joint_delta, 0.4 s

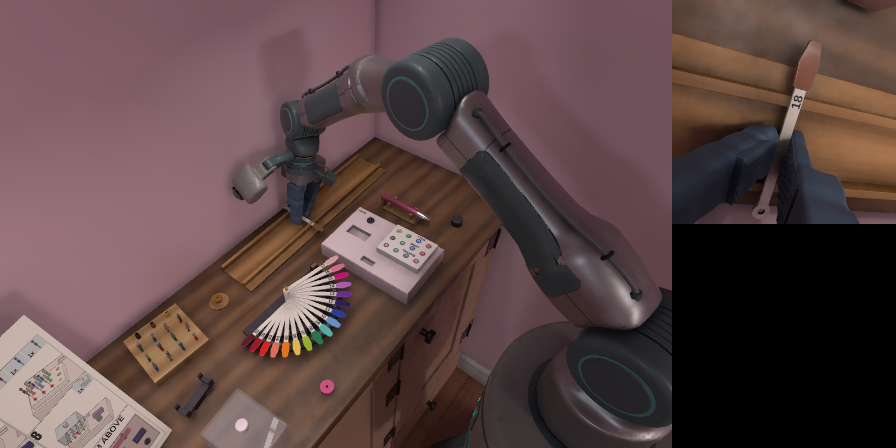R joints 8 54 73 16 56 -18, 702 -43 19, 0 23 -97, -1 97 23, 7. Torso joints 217. Camera 112 413 768, 49 -48 -73, -74 -67 -6

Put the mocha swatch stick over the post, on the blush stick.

R489434522471545476500
